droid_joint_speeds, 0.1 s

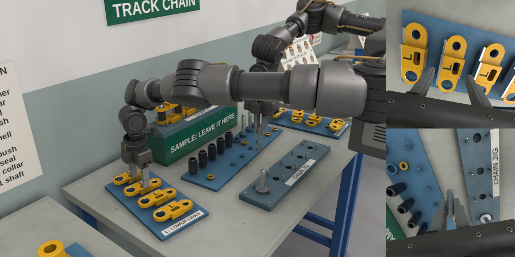R joints 102 -3 -110 93 -69 10 94, 479 12 148, 1 0 -100, -100 -5 -1, 15. L joints 90 22 -128 39 -63 28 16, 671 402 67, 2 0 -100, -99 13 -2, 62. Torso joints 805. Base. Camera -112 947 667, 64 -65 -42, -73 -68 -4

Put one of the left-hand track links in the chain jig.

[-0.04, -0.34, 0.13, 0.41, -0.01, -0.18, 0.73, 1.00, -0.03, -0.04, -0.03, -0.08, 0.02, 0.04, -0.01, 0.43, 0.009, 0.000, 0.000, 0.00]
